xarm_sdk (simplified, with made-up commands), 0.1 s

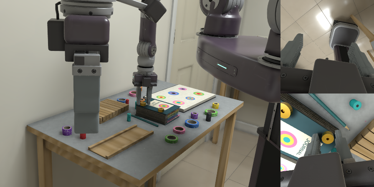R 228 -462 71, -1 1 -100, 100 3 -1, 33. L 466 338 361, 0 0 -100, 0 -100 0, 94. Base. Camera 467 727 515, -17 -93 -32, -98 16 6
right.set_servo_cartesian([227.9, -461.6, 71.1, -179.7, -0.3, 91.5])
right.set_gripper_position(294)
left.set_servo_cartesian([465.8, 338.0, 361.2, 180.0, 0.1, 0.0])
left.set_gripper_position(850)
base.move(0.0, 0.0, 0.0)

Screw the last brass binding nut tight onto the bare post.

right.set_servo_cartesian([228.0, -461.7, 70.1, -180.0, -0.1, 93.5])
right.set_gripper_position(114)
left.set_servo_cartesian([465.7, 337.9, 361.2, 179.9, 0.2, 0.0])
